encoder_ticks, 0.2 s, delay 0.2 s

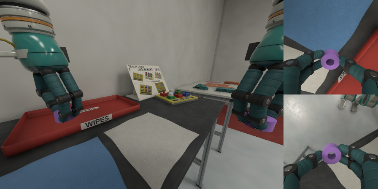R joints 111 74 -96 123 -76 73 139, 379 -198 146, 1 2 -100, -32 95 1, 26, tips 0 -22 145, 12 22 146, -12 21 146. L joints 107 77 -93 127 -82 71 141, 380 202 141, 9 -4 -100, 33 94 -1, 27, tips 0 23 145, 12 -20 147, -12 -22 147. Torso joints 479. Base. Head 5 15. Camera 201 8 232, 96 8 -26, 9 -100 0
3307,2892,957,3451,1180,2878,3633,26,0,-22,145,12,22,146,-12,21,146,3268,2926,991,3497,1112,2857,3656,27,0,23,145,12,-20,147,-12,-22,147,479,0,0,2048,2105,2219

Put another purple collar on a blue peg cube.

3306,2892,957,3451,1180,2877,3633,12,0,-5,139,12,9,142,-12,8,141,3267,2916,995,3493,1113,2853,3653,12,0,6,139,12,-8,142,-12,-8,142,479,0,0,2048,2105,2219
